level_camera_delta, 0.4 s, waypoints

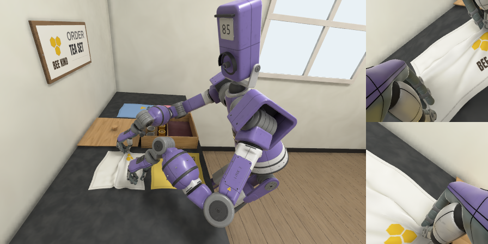R -249 612 718, 2 100 1, -100 2 -7, 0, tips 11 46 122, 16 57 126, 4 59 123, -12 54 122. L -139 604 536, 1 100 0, 100 -1 7, 8, tips 15 -35 124, 21 -58 125, 4 -58 126, -12 -59 122. Base. Camera 648, 5 49 87, 100 -10 0

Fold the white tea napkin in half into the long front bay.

R500500500t507523488i503480492m501498499r500500500 L444500502500500500499t500500500i500500500m500500500r500500500 B500500500
